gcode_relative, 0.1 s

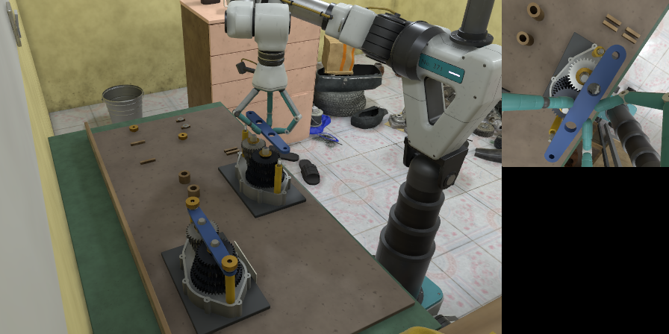R 395 -213 999, 0 0 -100, -100 7 0, 29, tips 0 -25 167, 15 12 165, -15 12 166. Base. Camera 912 560 1563, -42 -70 -57, -86 51 1

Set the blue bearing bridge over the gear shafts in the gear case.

G91 G1 X5.3 Y-0.6 Z-6.0 A0.0 B0.1 C0.5 S14.0
M100 (index) 1.5 0.7 0.8
